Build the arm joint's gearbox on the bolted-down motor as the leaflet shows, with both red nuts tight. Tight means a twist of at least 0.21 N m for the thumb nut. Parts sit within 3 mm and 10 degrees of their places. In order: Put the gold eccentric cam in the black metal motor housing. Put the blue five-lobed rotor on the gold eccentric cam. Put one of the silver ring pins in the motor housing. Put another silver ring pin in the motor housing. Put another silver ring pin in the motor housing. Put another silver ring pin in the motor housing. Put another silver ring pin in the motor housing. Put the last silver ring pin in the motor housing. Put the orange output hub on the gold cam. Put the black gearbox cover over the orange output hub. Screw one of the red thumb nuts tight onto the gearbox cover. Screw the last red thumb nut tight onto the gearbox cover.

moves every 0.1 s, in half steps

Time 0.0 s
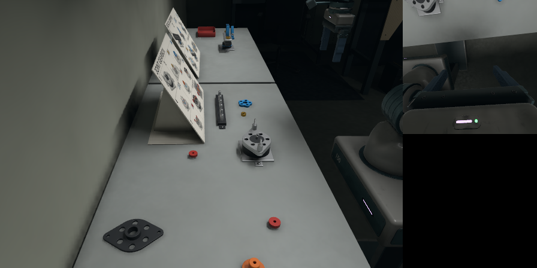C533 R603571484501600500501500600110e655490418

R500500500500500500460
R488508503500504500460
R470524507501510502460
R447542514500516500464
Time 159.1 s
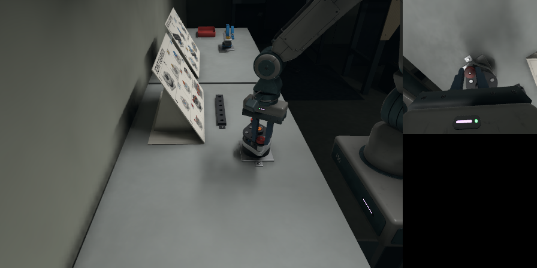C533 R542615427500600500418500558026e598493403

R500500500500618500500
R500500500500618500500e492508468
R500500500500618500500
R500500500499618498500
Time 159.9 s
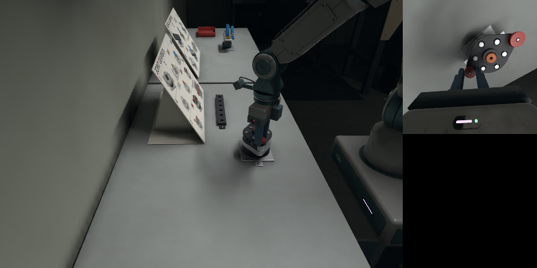C533 R542615427500600500564500577026e595497390

R501502497499618498500
R501502497499618498500
R501502497499618498500e478536439
R501502497500618500500
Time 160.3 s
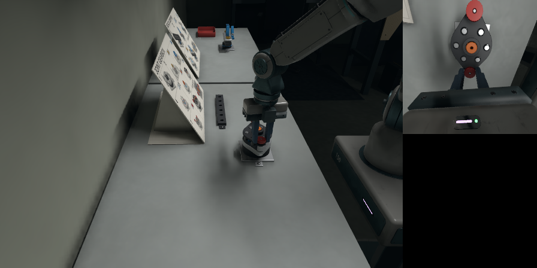C533 R542615427500600500600500505026e592503378

R499502498500618500500
R499502498500618500500e471550438
R499504498500616500500
R499504498499616498500
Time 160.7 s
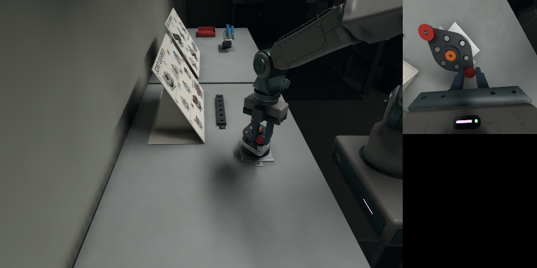C533 R542615427500600500572500431026e588512366

R497504499499618498500e472558449
R498504501500618500500
R498504501500618500500
R498504501500618500500e473562460
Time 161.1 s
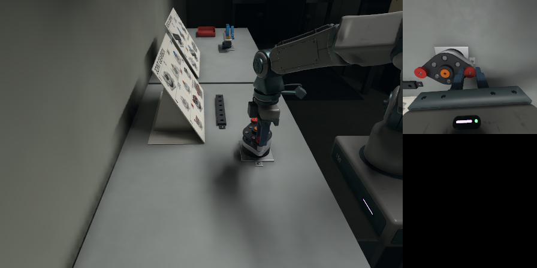C533 R542615426500600500498500400026e583523356

R498504501500618500500
R496504502500618500500
R497504503500610500500
R497504503500572500500e483540483
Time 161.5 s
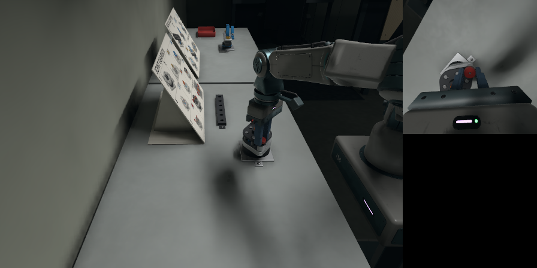C533 R542615426500600500429499430026e579534350

R497504503500530500500
hold
hold
R498500501500500500500
hold
